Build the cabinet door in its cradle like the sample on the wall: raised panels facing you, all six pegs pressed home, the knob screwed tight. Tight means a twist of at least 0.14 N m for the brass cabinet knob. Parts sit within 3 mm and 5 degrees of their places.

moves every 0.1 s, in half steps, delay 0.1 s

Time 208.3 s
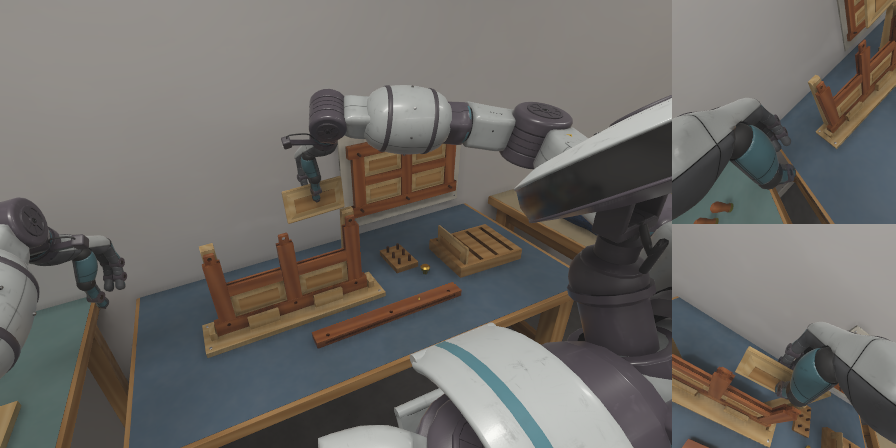C530 R477608479501600499461501592008t521543653i534571655m508571655e602570453 L373618405500600501509501400034t521469653i533415655m509415655e408588275

R502504501
hold
hold
hold
hold
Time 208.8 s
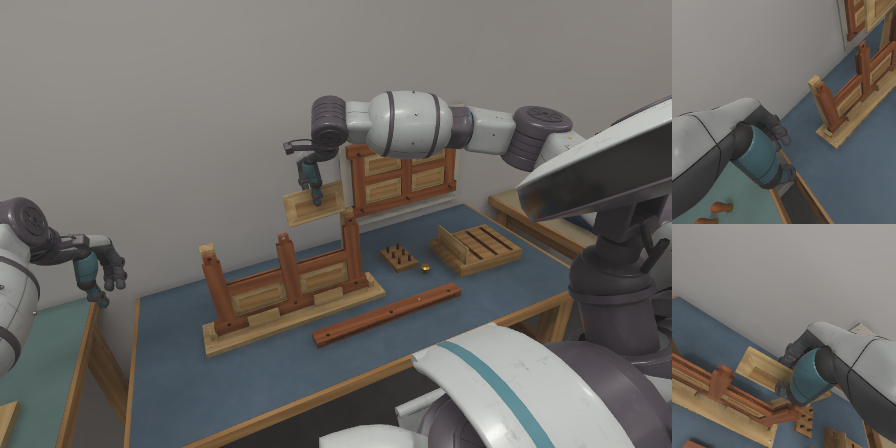C530 R478610480500600499462501592008t521543653i534571655m508571655e602572453 L373618406500600501509501400034t521469653i533415655m509415655e408588275

hold
R498508499499504502500
R497516496500506504500e502502501
R497520496
R498518499502502501500
R500524500
R500528500
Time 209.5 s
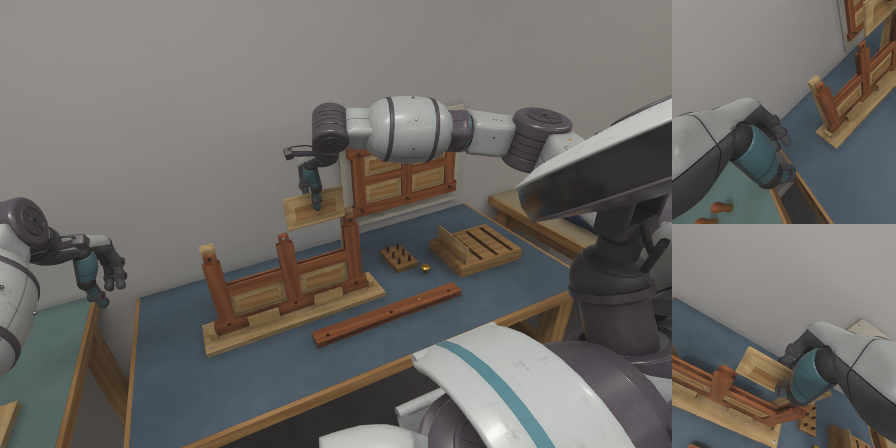C530 R477614479499600500464500593008t521543653i534571655m508571655e602573454 L373618406500600501509501400034t521469653i533415655m509415655e408588275

R500528500
R500526500
R500516500
hold
hold
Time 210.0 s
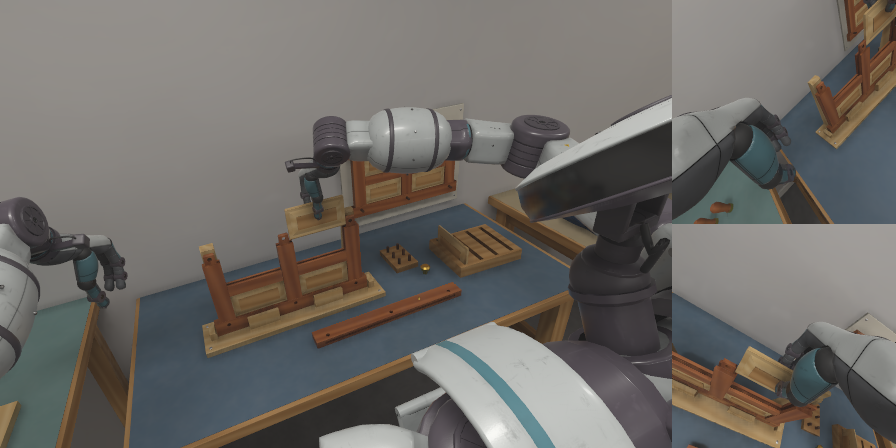C530 R477621479499600500465500594008t521543653i534571655m508571655e603577454 L373618406500600501509501400034t521469653i533415655m509415655e408588275

R501500498
hold
hold
hold
R498504499
R499508497502500501500
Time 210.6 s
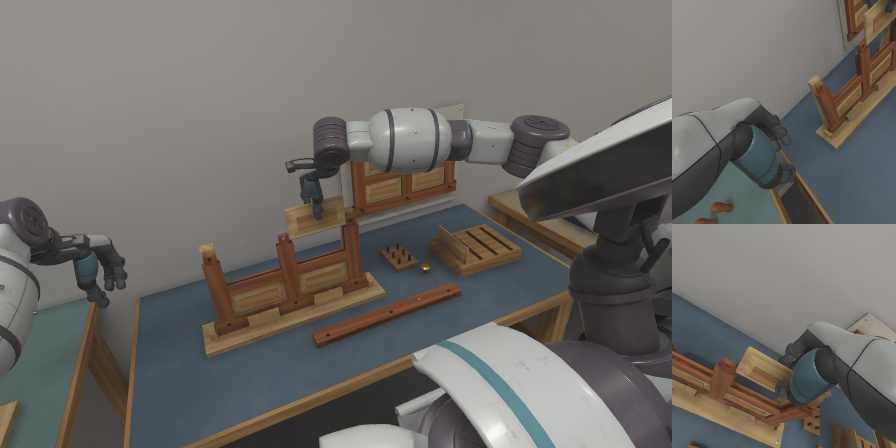C530 R477621479499600500465500594008t521543653i534571655m508571655e603577454 L373618406500600501509501400034t521469653i533415655m509415655e408588275

R499512497
R500514500
R500516500
R500516500
R500510500
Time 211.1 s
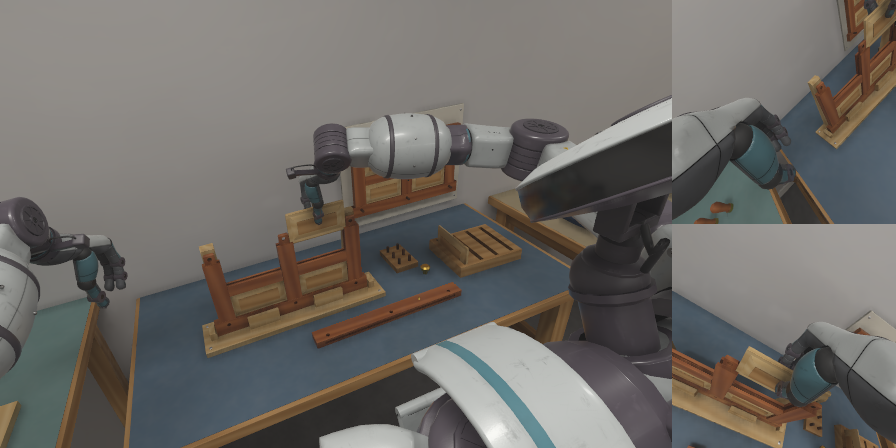C530 R477624479498600500465499593008t521543653i534571655m508571655e603579455 L373618406500600501509501400034t521469653i533415655m509415655e408588275

hold
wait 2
R500512500e504498500
R500526500
R500532500
R500532500
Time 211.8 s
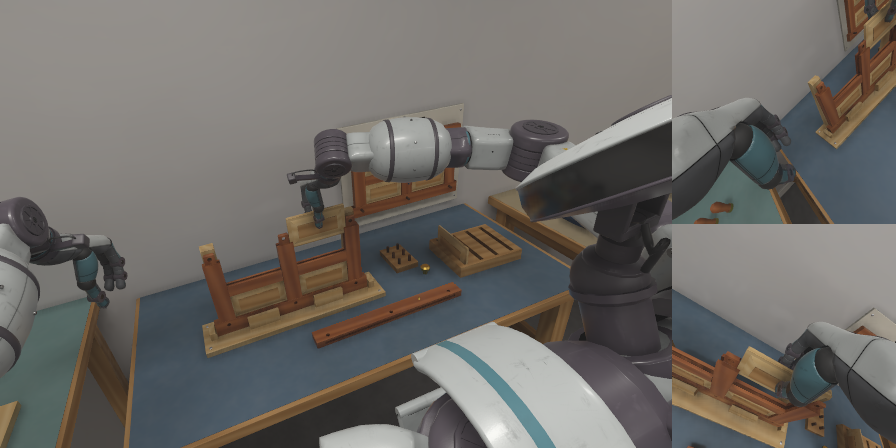C530 R477628479498600501465499594008t521543653i534571655m508571655e603580455 L373618406500600501509501400034t521469653i533415655m509415655e408588275

R500534500
R500538500
R500540500
R500540500e504518502
R500532500e504512502
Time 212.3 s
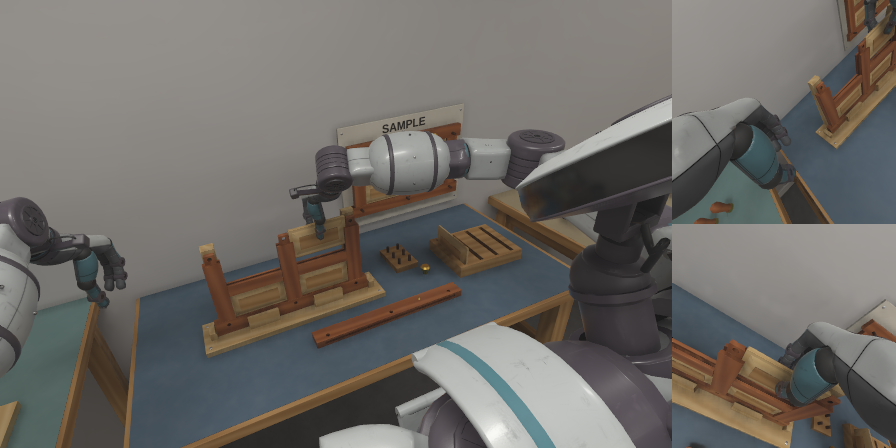C530 R477637479498600500465499594008t521543653i534571655m508571655e603586455 L373618406500600501509501400034t521469653i533415655m509415655e408588275

R500522500e502508501
R500516500e502510501
R500512500e500506500
R501512498
hold
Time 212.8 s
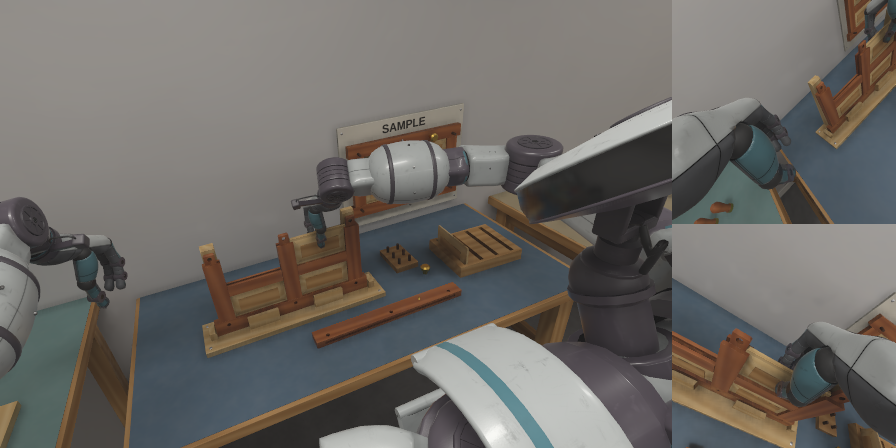C530 R477644479498600500465499594008t521543653i534571655m508571655e603588456 L373618405500600501509501400034t521469653i533415655m509415655e408589275

R500504500
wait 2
Rt501512496i498492497m500494497
Rt500504499i499497499m500498499
Rt500499500i500501500m500501500
hold
Ri500501500m500501500
Rt500499500i500501500m500501500
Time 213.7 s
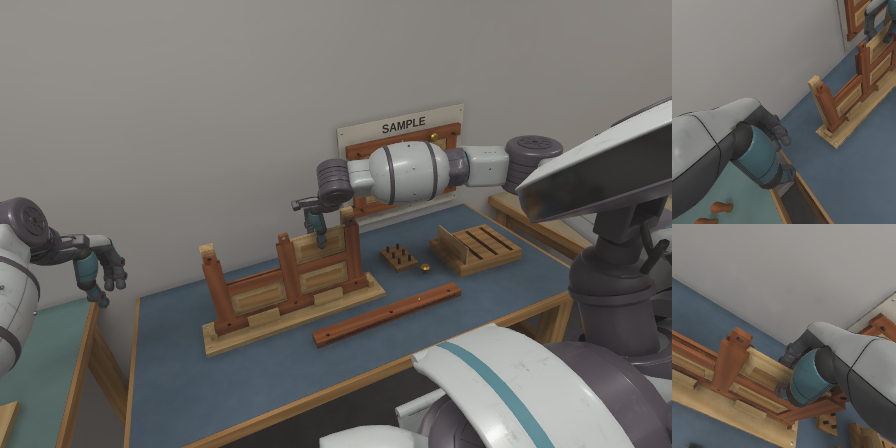C530 R477644479498600501465499594011t520541653i534572655m509573655e603588456 L373618405500600501509501400034t521469653i533415655m509415655e408588275

Rt500497500i500503500m500503500
Rt501493500i500509500m500507500
Rt501491500i500511500m500510500
Rt501492500i500509499m500509500
Rt500496500
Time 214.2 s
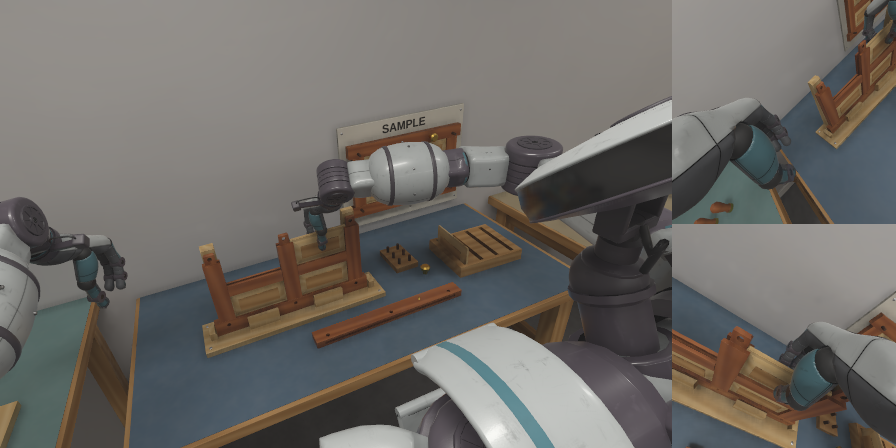C530 R477644479498600500465499594025t521534653i534580655m509580655e603588456 L373618406500600501509501400034t521469653i533415655m509415655e408588275

Rt500499500
R500494500
R502470501
R506440501
R513418504500504500500e508452497
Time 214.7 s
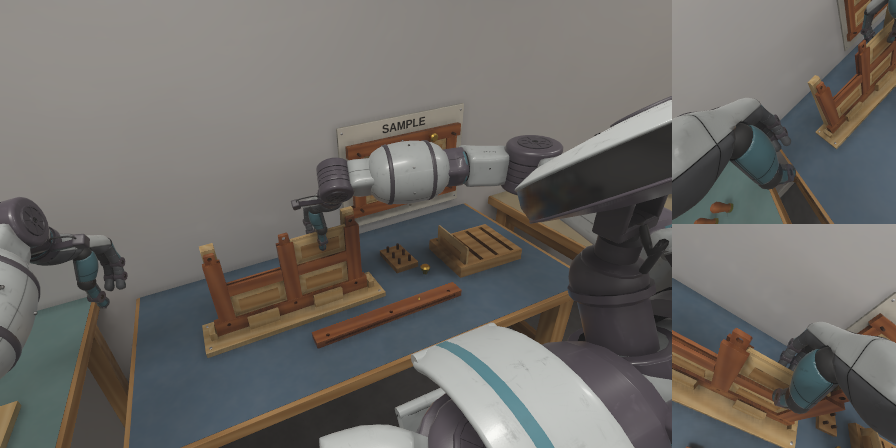C530 R477642479498600500465499594034t521530653i534585654m509585655e603588456 L373618406500600501509501400034t521469653i533415655m509415655e408588275

R529410510500512500500
R556412522500526500500
R586424534498540499500e543456499
R608450548498546499500e555466501
R622476555500548500500e568484503
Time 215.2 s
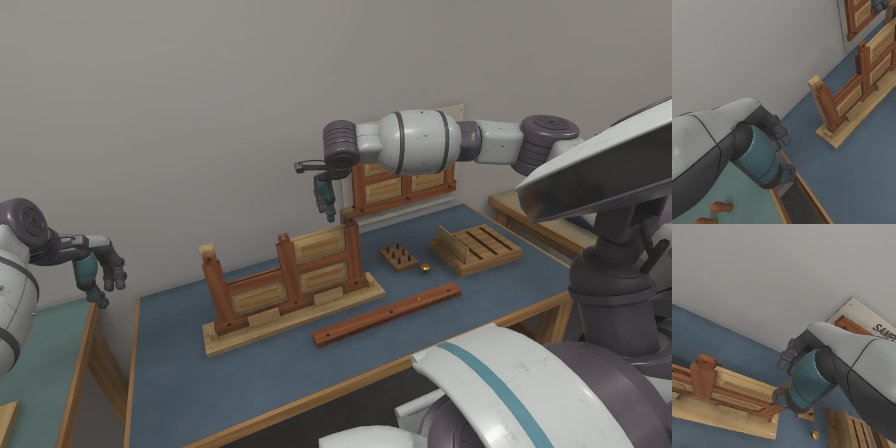C530 R488621483498600501481499598034t521530653i534585654m509585655e610576455 L373618405500600501509501400034t521469653i533415655m509415655e408588275

R631498555499548497500e572496503
R631498556499548497500e572496500
R631502555499548497500e572500498
R631504555499548497500e569500496 L500500500
R630510554499550497500e566484493
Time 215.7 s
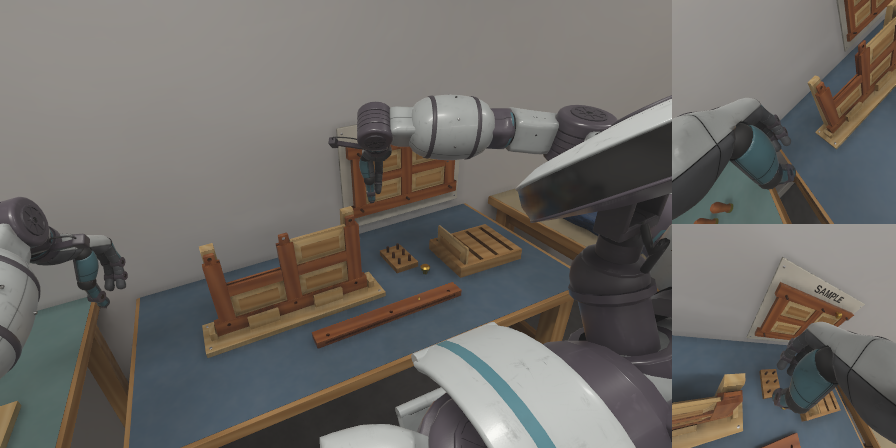C530 R521617497498600501523499597034t521530653i534585654m509585655e629574456 L373618406500600501509501400034t521469653i533415655m509415655e408588275

R629520556499550497500e561462486 Le500498500
R625534554499550497500e555464485
R620556551499550497500e544480488
R607574545499550497500e535498493
R599584543501548498500e525518499
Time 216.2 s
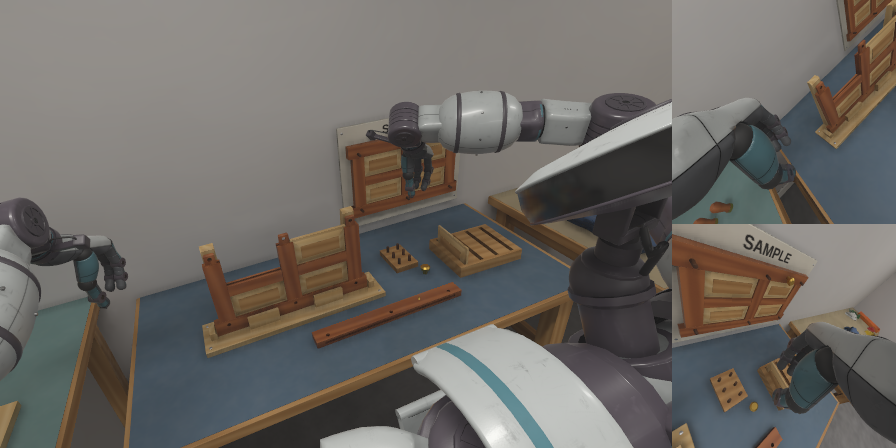C530 R553625511500600500563500578034t521530653i534585654m509585655e645569453 L373619405500600501509501400034t521469653i533415655m509415655e408589275

R592604539499546497500e520546505
R587608537499546497500e517560506
R575598533499542497500e511554505
R568596525499534497500e506550505
R547584517501524498500e505540503
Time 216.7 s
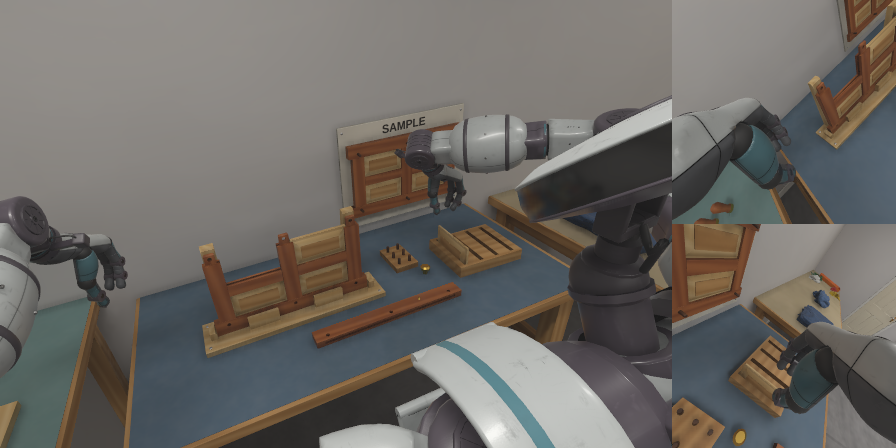C530 R576649521501600499589500546034t521530653i534585654m509585655e650579454 L373618406500600501509501400034t521469653i533415655m509415655e408588275

R528568512500514500500e501532503
R513560504500508500500e499530502
R505546503e496522503
R500522500
hold
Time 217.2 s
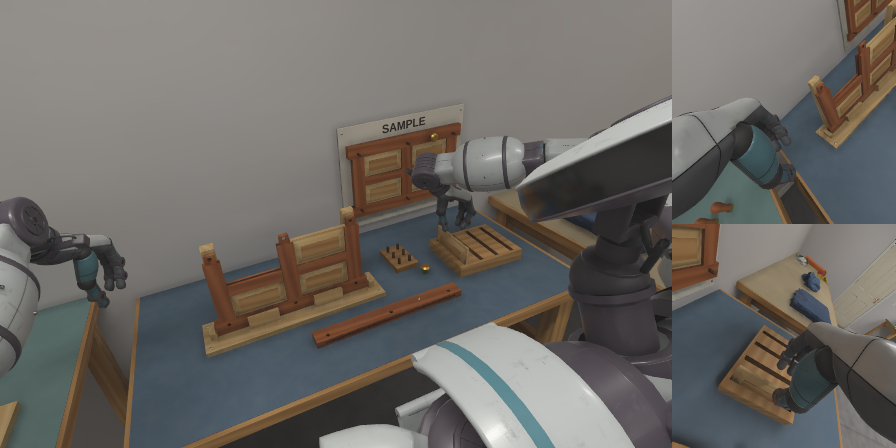C530 R584666524501600499594499534034t521530653i534585654m509585655e650587454 L373618406500600501509501400034t521469653i533415655m509415655e408588275

hold
R500498500
hold
hold
hold
R500528500
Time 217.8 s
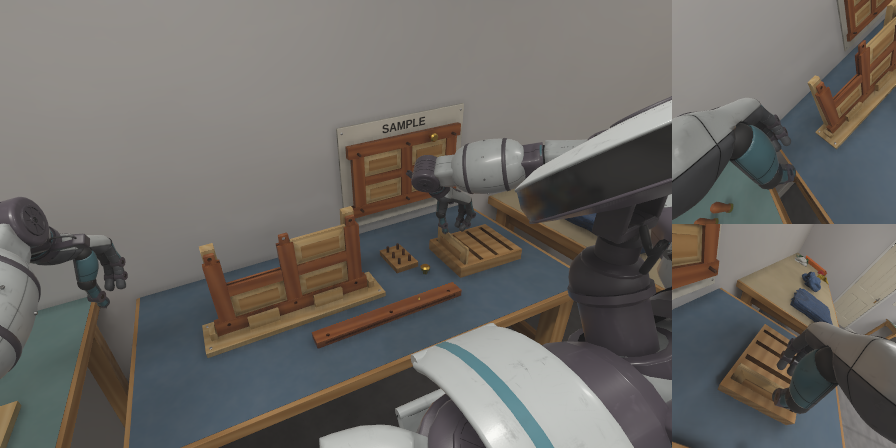C530 R584668523501600499594499534034t521530653i534585654m509585655e650588454 L373618406500600501509501400034t521469653i533415655m509415655e408589275

R498552499
R499566497
R497554501
R500548500e493516501
R500536500
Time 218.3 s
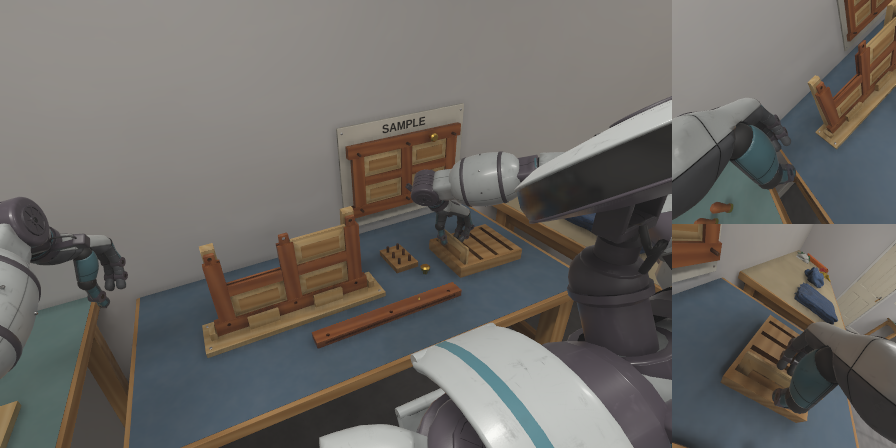C530 R584680523501600499594499534034t521530653i534585654m509585655e649594455 L373618406500600501509501400034t521469653i533415655m509415655e408589275

R501522498
R501510498
hold
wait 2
Rt500502500m500498500
Rt500505500i500496500m500495500
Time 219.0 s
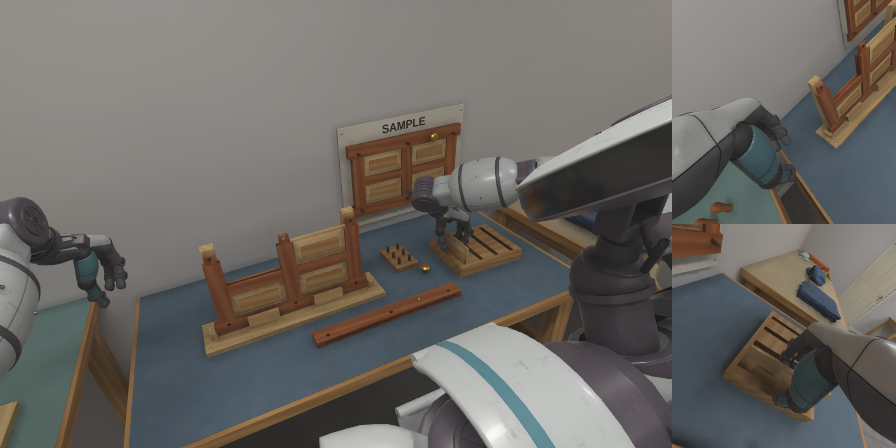C530 R584684523501600499594499534034t521531653i534585654m509585655e648596455 L373618406500600501509501400034t521469653i533415655m509415655e408588275

Rt500505500m500495500
Rt500504500i500496500m500495500
Rt500504500i500496500m500495500
Rt500504500i500496500m500495500
Rt500504500i500496500m500494499
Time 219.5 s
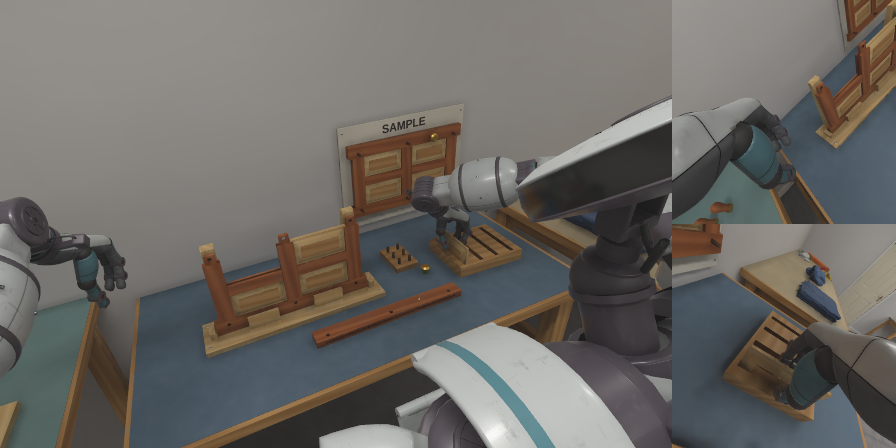C530 R584684523501600499594499534020t521537653i534579654m509577655e648596455 L373618406500600501509501400034t521469653i533415655m509415655e408588275

Rt500504500i500496500m500494499
Rt500504500i500496500m500495500
Rt500504500i500496500m500501500
Rt500499500i500496500
Ri500496500
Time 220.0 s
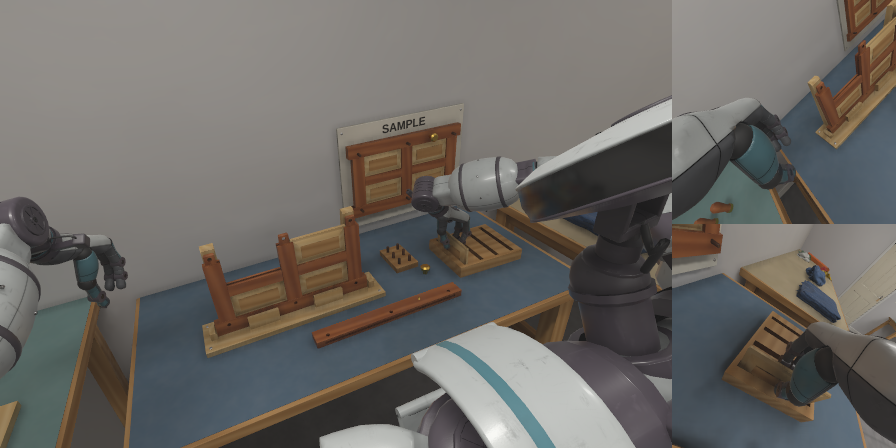C530 R584684523501600499594499534011t522542654i534573655m509574655e648595455 L373618406500600501509501400034t521469653i533415655m509415655e408588275

Rt500507498i499498499m500495499
Rt501514496i498495498m500492498
R498496499t502519495i498493497m500491497
R500474500i499492497
R500448500m499491496
